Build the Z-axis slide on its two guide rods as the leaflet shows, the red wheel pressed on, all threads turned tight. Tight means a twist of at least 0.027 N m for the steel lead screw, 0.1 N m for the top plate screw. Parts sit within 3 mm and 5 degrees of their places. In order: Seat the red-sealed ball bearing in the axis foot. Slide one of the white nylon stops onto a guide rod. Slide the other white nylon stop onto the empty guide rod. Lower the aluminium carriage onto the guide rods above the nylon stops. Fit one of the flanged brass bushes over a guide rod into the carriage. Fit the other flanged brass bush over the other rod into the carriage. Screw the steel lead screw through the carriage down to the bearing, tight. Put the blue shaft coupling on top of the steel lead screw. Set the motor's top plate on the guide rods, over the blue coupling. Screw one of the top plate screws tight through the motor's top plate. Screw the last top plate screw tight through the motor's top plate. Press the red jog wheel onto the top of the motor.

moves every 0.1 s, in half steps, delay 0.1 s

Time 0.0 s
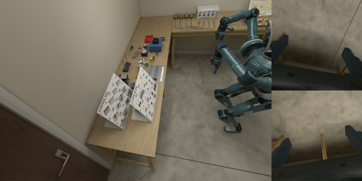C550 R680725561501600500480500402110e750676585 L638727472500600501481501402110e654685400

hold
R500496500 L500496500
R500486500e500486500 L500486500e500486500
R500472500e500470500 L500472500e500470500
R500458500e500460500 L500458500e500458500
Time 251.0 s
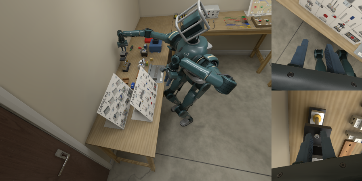C550 R436728582499600496594502535017e508691598 L529693416469595495483500599035e601660372

R500500500501396504500
R500500500499394504500
R500500500499396504500
R500500500501396504500
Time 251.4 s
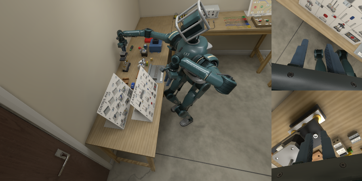C550 R436728582499600496542504591017e508691598 L529693416469595495483500599035e601660372

R500500500501396504500
R500500500501396504500
R500500500501396504500
R500500500501396504500
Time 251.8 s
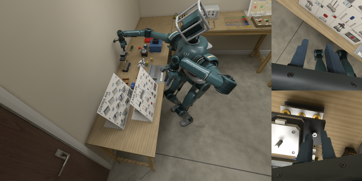C550 R436728582499600496466503594017e508690598 L529693416469595495483500599035e601660372

R500500500501394502500e499492498
R500500500501396502500
R500500500499396504500
R500502500499396504500
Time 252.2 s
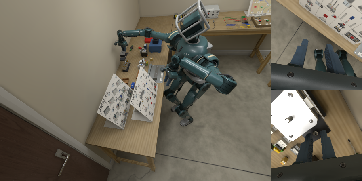C550 R436728582499600496410501543017e508689598 L529693416469595495483500599035e601659372

R500500500501394504500
R500500500501394504500
R500500500501402502500
R500500500501440502500
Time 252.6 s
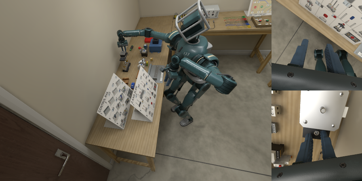C550 R436728582499600496405498468017e508689598 L529693416469595495483500599035e601659372

R500500500500478500500
hold
hold
R498508494
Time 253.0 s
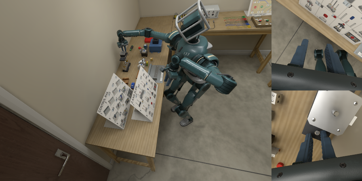C550 R436728582500600496409498459017e508689598 L529693416469595495483500599035e601659372

R499514490500500500483
R500510492
hold
hold
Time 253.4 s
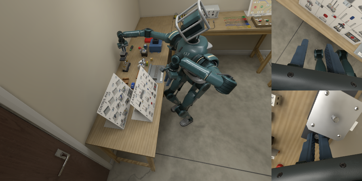C550 R436730581500600496409498459009e508690598 L529693416469595495483500599035e601659372

R499500498500508500500
R499500498500546500500
R499500498499584498500
R499500498499602496500
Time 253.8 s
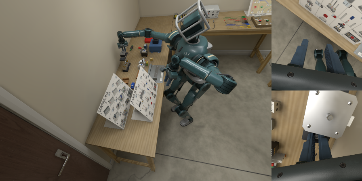C550 R436730581499600496400499490009e508690598 L529693416469595495483500599035e601659372

R499500498499608496500
R499500498499608496500
R499500498499608496500
R499502498499608496500
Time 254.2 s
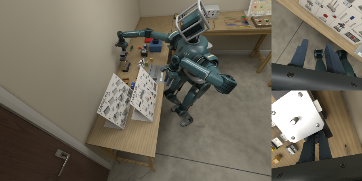C550 R435730581499600497424501565009e508691598 L529693416469595495483500599035e601659372

R499502498499608496500e500494500 Le501500502
R499502498499608496500
R499502498496608495500
R499502498497608497500
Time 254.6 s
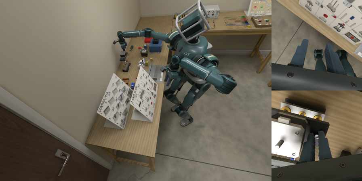C550 R435730581499600497494503600009e508690598 L529693416469595495483500599035e601659372

R499502498499608496500
R499502498499606496500
R499502498499606496500
R499502498499608496500
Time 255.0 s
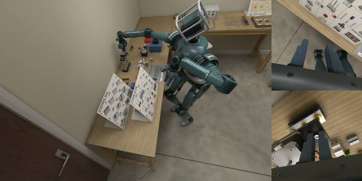C550 R435730581499600497568503574009e508691598 L529693416469595495483500599035e601659372

R499502498499608496500
R499502498499608496500
R499502498499608496500
R499502498499608496500
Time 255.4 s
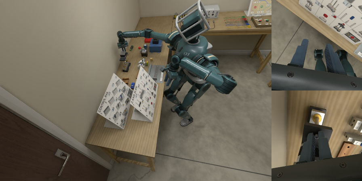C550 R436730581499600497600501502009e508691598 L529693416469595495483500599035e601659372

R499502496499606496500
R499500496499606496500
R499500496499600496510
R499500496499564498508
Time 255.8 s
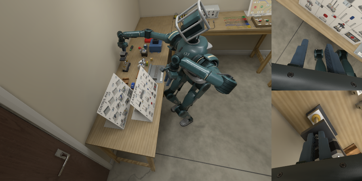C550 R436730581499600497572498431009e508692598 L529693416469595495483500599035e601659372

hold
hold
hold
hold
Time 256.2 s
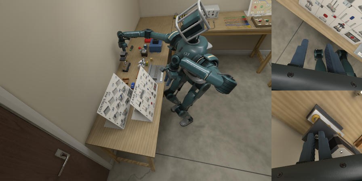C550 R436730581499600497565498424012e508692598 L529693416469595495483500599035e601659372

hold
hold
R501500502500498500500
R500494506500486500500
R501486510500468500500
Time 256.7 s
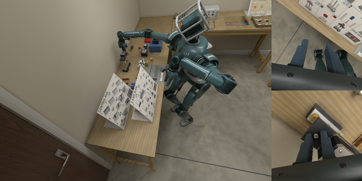C550 R435730581499600497567498426017e507692598 L529693416469595495483500599035e601659372

R500488508499436502500
R501496504499410504500e503490503 Le500500500
R501500502501398504500
R500500500501396504500
